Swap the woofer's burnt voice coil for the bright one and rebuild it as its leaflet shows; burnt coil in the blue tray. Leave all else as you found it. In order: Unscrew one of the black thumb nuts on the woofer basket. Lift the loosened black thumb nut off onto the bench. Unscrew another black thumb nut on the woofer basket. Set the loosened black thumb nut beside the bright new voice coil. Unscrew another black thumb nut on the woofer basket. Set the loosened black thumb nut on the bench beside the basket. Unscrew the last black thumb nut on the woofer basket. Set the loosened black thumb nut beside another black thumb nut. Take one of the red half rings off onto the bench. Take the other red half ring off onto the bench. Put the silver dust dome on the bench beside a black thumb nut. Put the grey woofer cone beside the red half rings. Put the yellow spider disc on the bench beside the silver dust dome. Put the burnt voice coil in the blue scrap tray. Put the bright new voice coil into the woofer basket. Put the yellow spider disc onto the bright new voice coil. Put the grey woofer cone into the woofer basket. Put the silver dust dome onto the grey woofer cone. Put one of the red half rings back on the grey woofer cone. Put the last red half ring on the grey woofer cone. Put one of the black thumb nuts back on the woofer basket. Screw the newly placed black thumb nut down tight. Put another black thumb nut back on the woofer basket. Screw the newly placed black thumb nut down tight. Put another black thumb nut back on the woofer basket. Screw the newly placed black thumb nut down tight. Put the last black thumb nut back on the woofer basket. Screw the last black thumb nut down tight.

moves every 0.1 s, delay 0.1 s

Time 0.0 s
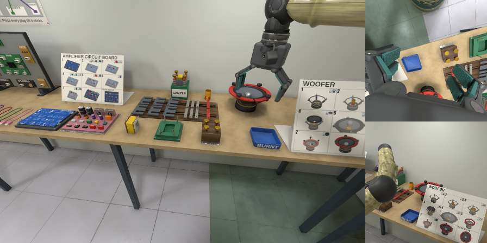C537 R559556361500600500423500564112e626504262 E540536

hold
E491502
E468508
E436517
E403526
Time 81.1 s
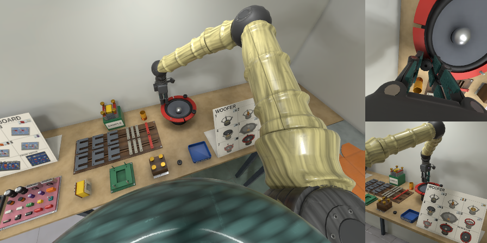C552 R467677429501600500535500406025e551550379 E481552

R499500500500463500500e509509501
R500500500500480500500
hold
R500500500500499500500
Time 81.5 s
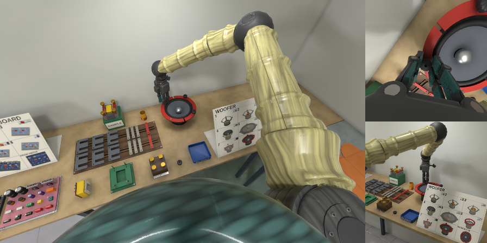C552 R467677429500600500572500430025e555554379 E481552

hold
hold
R499500500500520500512
R499500500500541500500
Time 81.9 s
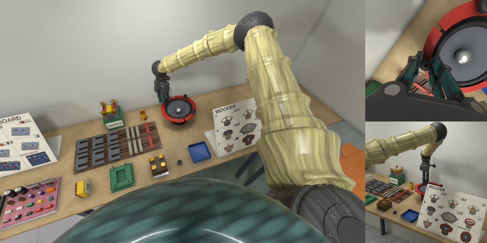C552 R467677429500600500563500423025e554553379 E481552

R499500500500549500500e490491499
R499500499500551500500
R500499499500552500500e490489498
R500499500500552500500
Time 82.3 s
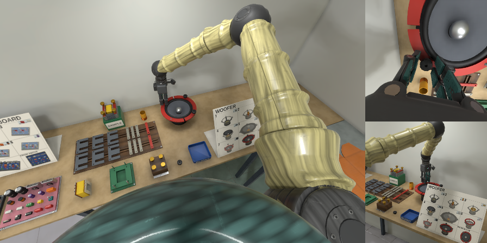C552 R467677428500600500501500400037e550549378 E481552

R500500499500552500500
R499499500501553500500e484486497
R499499500500555500500
R500500499500555501500
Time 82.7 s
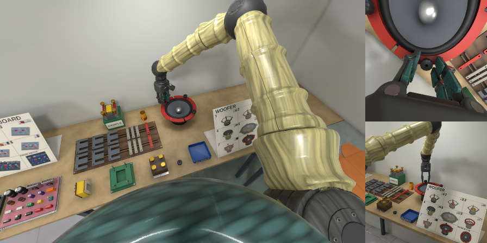C552 R467677428500600500428500430037e545543377 E481552

R500499500500555500500e482486495
R499499499500554500500
R499499500500554500500
R500499500500555500500e476486493
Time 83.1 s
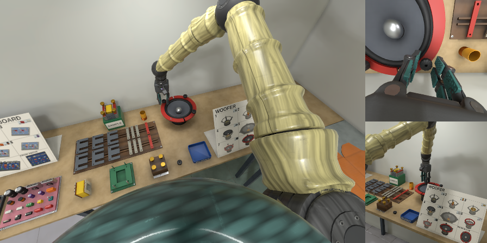C552 R467677429500600500401500517037e533535374 E481552

R500500499500554500500
R499500499500554500500
R499500499500554500500e474490491
R499499500500554500500
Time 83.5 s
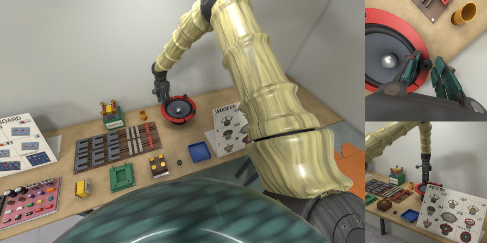C552 R467678428500600500438500579037e524531371 E481552

R500499500500550500500
R500499500500542500482e479494492
R500500500500511500500
R500500500500474500500
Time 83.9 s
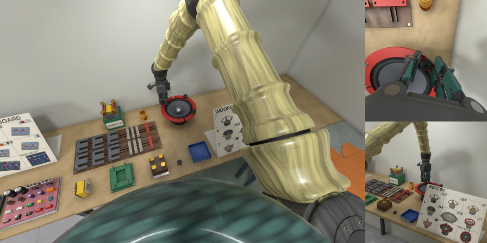C552 R467677429500600500499500600026e515527367 E481552

R501500500500454500500e524507509
R501500500500447500500
R501500500500445500492e529512511
R500500501500445500500
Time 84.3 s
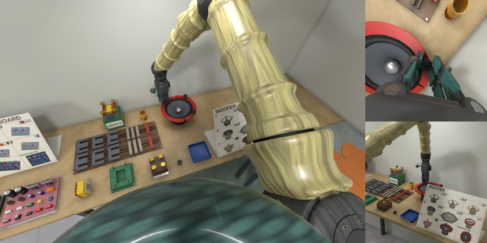C552 R467677428500600500436500577025e522530370 E481552

R500500501500445500500e528514509
R500500501500446500500
R500500501500446500500e526516508
R500500501500445500500
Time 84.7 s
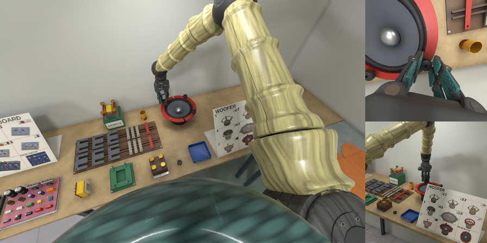C552 R467677428500600500400500504025e534535374 E481552

R500500501500445500500e522516506
R500500501500445500500
R500500501500445500500e519515504
R499500501501445500500e518516504
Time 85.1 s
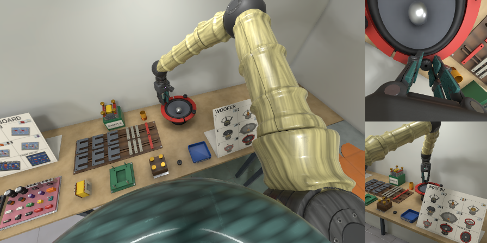C552 R467677428500600499430500429025e543542377 E481552

R499501500500446500500
R499501500500447500500e512514503
R500500500500448500500
R500500500500448500500e512513502
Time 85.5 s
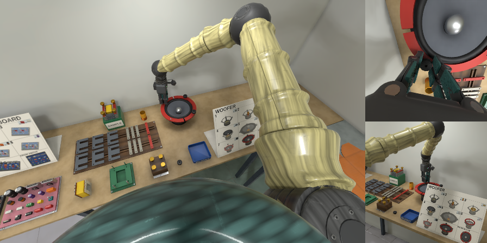C552 R467677429500600500505500400025e550548378 E481552

R500500500500451500500
R500500499500456500500e510510501
R499499499500470500500
R500497500500487500500
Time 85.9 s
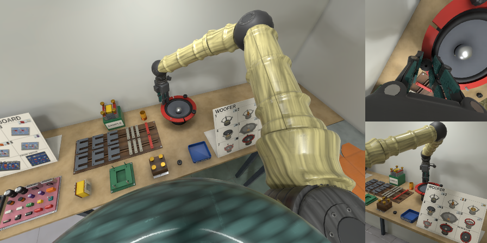C552 R467677428500600500568500426025e554553379 E481552

R500497499500497500500
R499498499
hold
hold
hold
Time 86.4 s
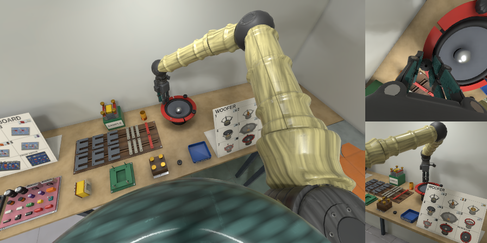C552 R467676428500600500572500431025e555553379 E481552

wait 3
R500499499
hold
hold
R499490499
R498480499
R494474500500502500500e501488498
R490475501500506500500e497489498
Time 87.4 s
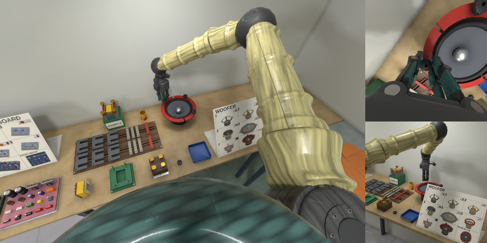C552 R467672428500600500572500430025e556550378 E481552

R490484501500513500500e494492499
R493494501500518500500
R495497501500521500500
R495497500500522500500
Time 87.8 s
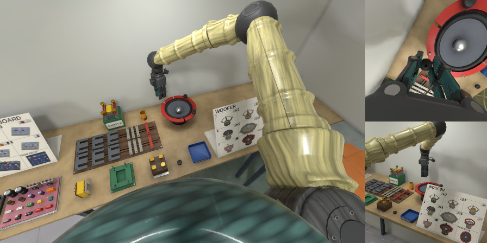C552 R463665429500600500558500419025e554546378 E481552

R494498500500523500500
R493499501500524500500e490496499
R492500501500526500500e489497499
R491501501500529500500e487497499
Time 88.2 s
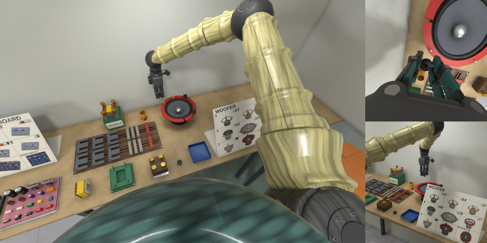C552 R460664429500600500521500402025e548543377 E481552

R489502501500532500500e483496499
R487503501500535500500e480497499
R486504501501536500500e480497498
R488506501501535500500
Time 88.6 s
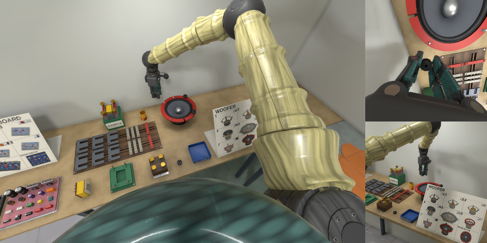C552 R456665430500600499478499403025e542543377 E481552

R489507501500535500500
R490508501500536500500
R490510501500536500500e482500497
R490512501501534501500e483504499
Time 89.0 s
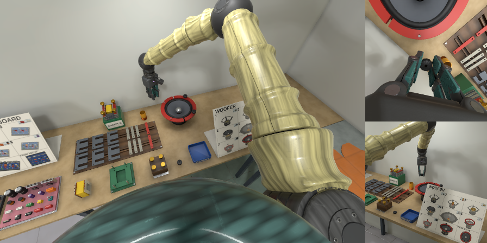C552 R451669430500600500430500429025e533541376 E481552

R490522501501526500500
R489533500500517500500
R492543501500508500500
R496548501e487537504
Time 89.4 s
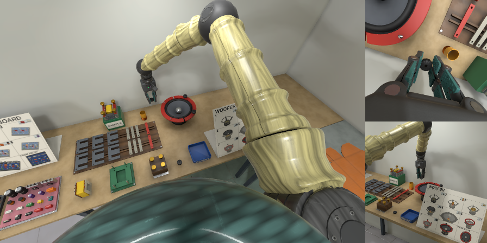C552 R446678431500600500408500462025e524547376 E481552

R499548500e492537503
R500544499e491534502
R500532500e495524500
R500519500
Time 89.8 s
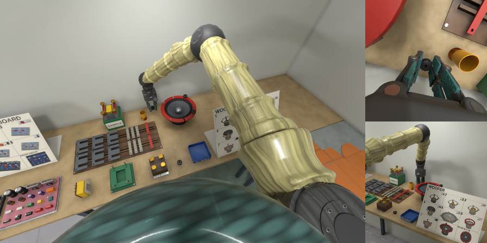C552 R445699431500600499407500464025e518563376 E481552

R500509499
R501504499
hold
R500500500
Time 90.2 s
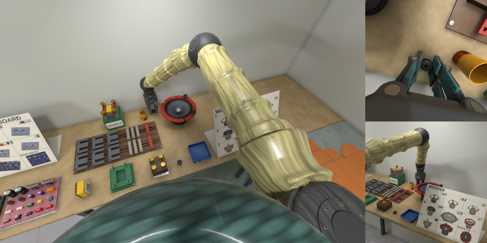C552 R445705431500600500407500463025e518567377 E481552

hold
hold
R500500500500500500515
hold
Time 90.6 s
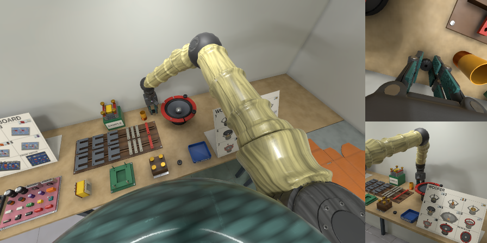C552 R446705431500600500407500463025e518568377 E481552

hold
hold
R500498499
R500489499
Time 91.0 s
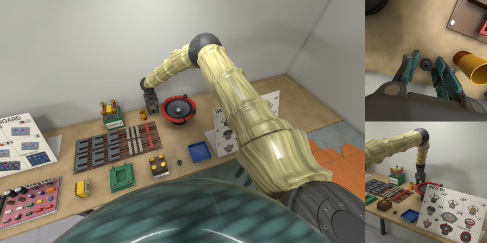C552 R446705431500600500407500463040e518568377 E481552

R500477500
R499462500
R500452499e511465499
R501446500e514461497
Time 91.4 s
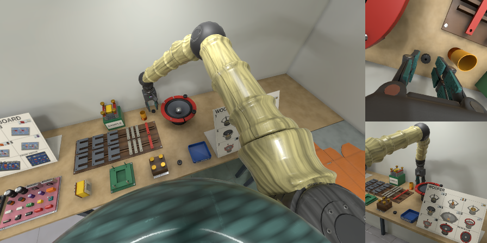C552 R445693431500600500407500463040e519559376 E481552

R504446501500501500500e516461496
R511452502499503500500
R520462504499507500500
R523476504499519500500
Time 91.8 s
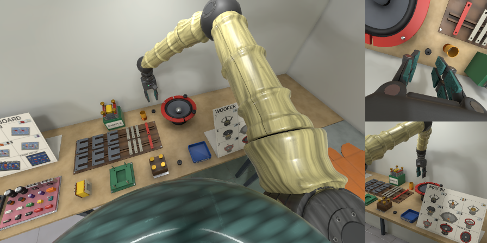C552 R449671432500600500406500467040e526543375 E481552

R522487504499532500500
R523493505500538500500e506484496
R525496505500539500500e507485496
R530499505500538500500e506487497
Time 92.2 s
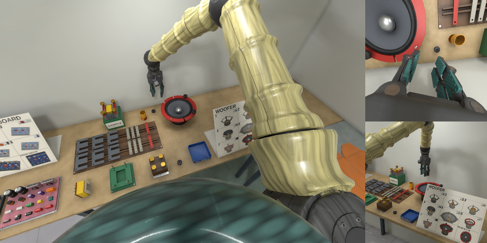C552 R460665434500600500401500514040e531533373 E481552

R532502506500538500500e505488497
R533503506500539500500e504489497
R533504506500539500500e504491497
R534504506500539500500
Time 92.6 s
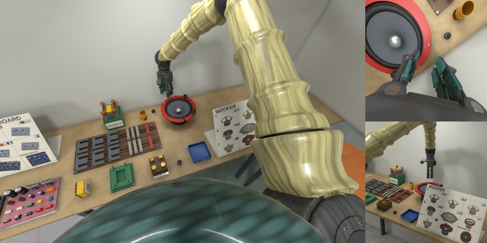C552 R474667436500600500426499567040e534527372 E481552

R535503506499539500500
R534503506499539500500
R534504506500538499500e502494498
R532504506500536499500
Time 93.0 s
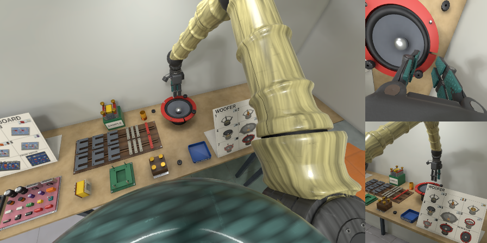C552 R489668439500600500477500597040e535524370 E481552

R530503505500534500500
R523502504500526500500
R515501502500517500500
R506501501500508499500
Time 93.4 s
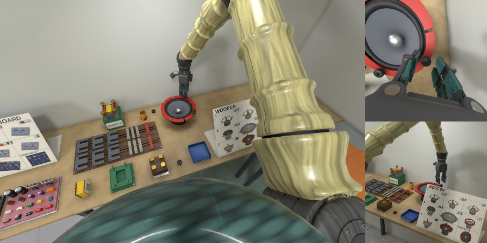C552 R501670442500600500522500597040e536522370 E481552

hold
R500500499500500500500
hold
hold
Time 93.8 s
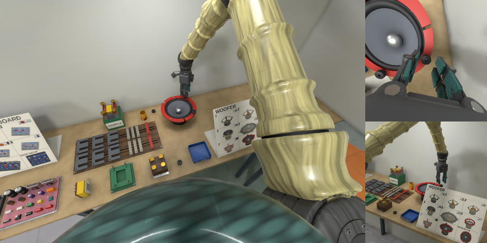C552 R502670442500600500527500596040e536522370 E481552

R500505500
R499511500
R499515499
R500515500e499511504
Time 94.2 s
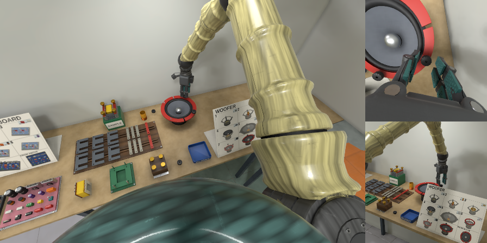C552 R502673442500600500527500596040e535524370 E481552

R500512500501500500500e501510504
R500508500
R500504500
hold
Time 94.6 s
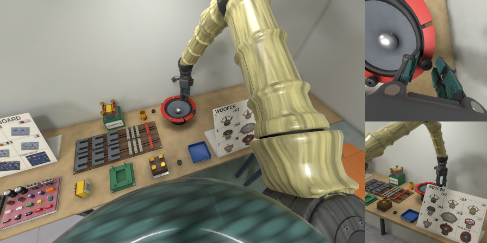C552 R502678442500600500527500596040e535528372 E481552

hold
R500499499500500500475
hold
hold
R499499500
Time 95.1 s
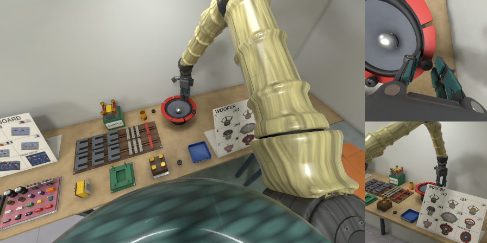C552 R502678442500600500527500596028e535528372 E481552

hold
hold
R499499499500497500500
R499499499500480500500
R499499499500461500500
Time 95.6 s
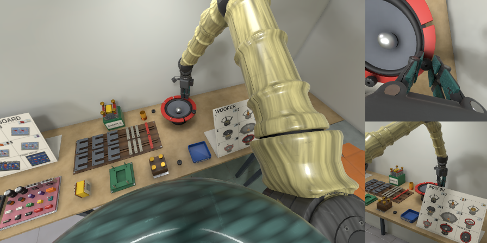C552 R502678442500600500515500599023e537528372 E481552

R500499499500450500500e528508505
R500499500500446500500
R500499500500445500500e531512505
R499499500500445500500
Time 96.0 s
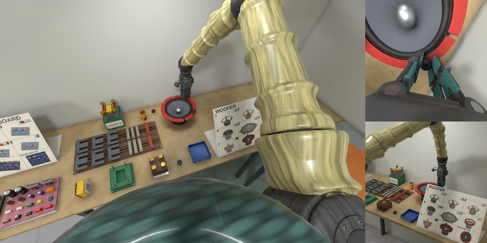C552 R502678442500600500449500586023e545530374 E481552

R499499500500446500500e528514504
R499499500500446499500
R500499500500446499500e525515503
R500500500500446500500
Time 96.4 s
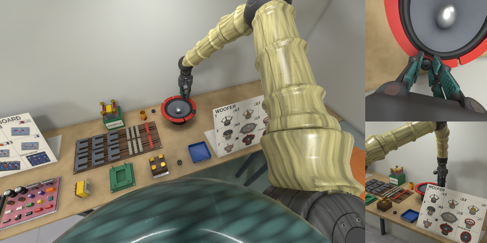C552 R502678442500600500402500519023e557536375 E481552

R500500500500445500500
R500500500500445499500e519515501
R500500500500446499500
R500500500500446500500
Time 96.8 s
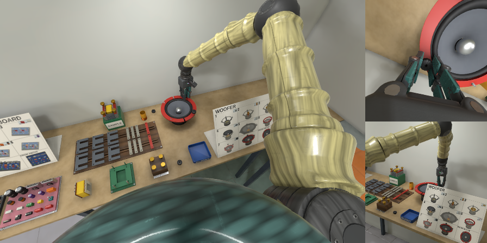C552 R502678442500600500420500440023e567543376 E481552

R500500500500447500500e516514500
R500500500500447499500
R500500499500448499500e512513500
R500500499500448499500
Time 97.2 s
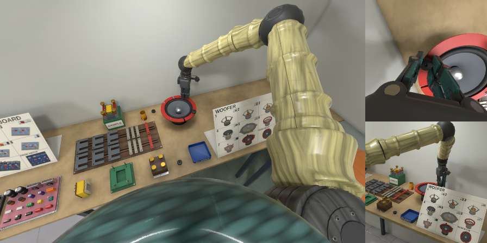C552 R502678442500600500489500401023e573548376 E481552

R500500499500452500500
R500500499500459500514e507508500
R500500500500489500500
R500500500500525500500e495497501
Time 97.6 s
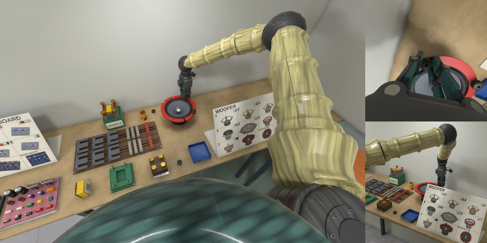C552 R502678442500600500549500413028e577553376 E481552

R499499499500544500500
R499499499500550500500e491490500
R499499499500552500500
R500500499500552500500
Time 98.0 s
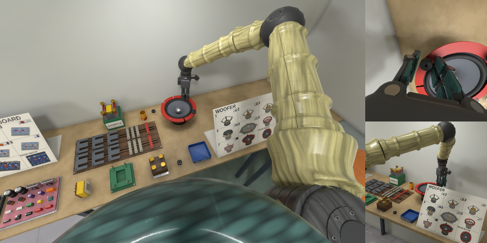C552 R502678442500600500486500401037e575550376 E481552

R499499500500553500500e487488500
R500500500500554500500
R499499499500554500500e485487499
R499499499500555500500
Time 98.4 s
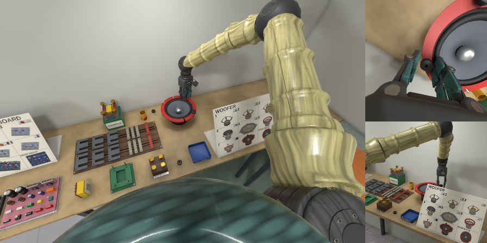C552 R502678442500600500418500443037e568544376 E481552

R499499499500554500500
R499498500500555500500e481487499
R499499500500555500500
R500500500500554500500
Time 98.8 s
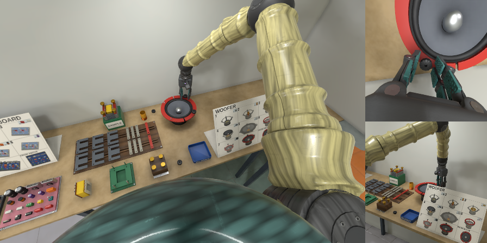C552 R502678442500600500406500533037e558537375 E481552

R500499500500554500500e476487497
R499499499500554500500
R499499499500554500500
R499499500501554500500e473489496
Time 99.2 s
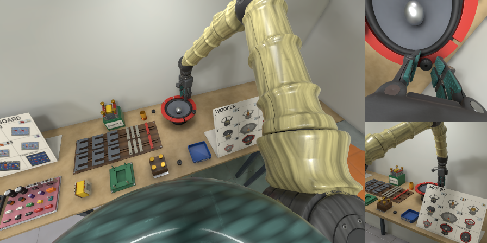C552 R502678442500600500461500592037e546531374 E481552

R500500500500551500500
R500500499500545500482
R500500499500518500500
R499499500500481500500
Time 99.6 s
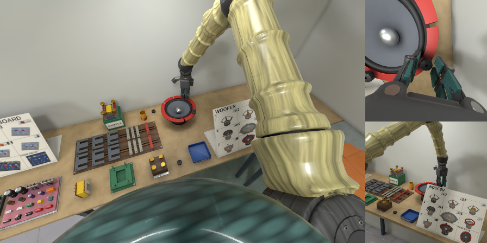C552 R502678442500600500519500598028e538529372 E481552

R500500499500457500500e525507504
R500500499500447500500
R500500499500445500494e532512505
R500500499500445500500
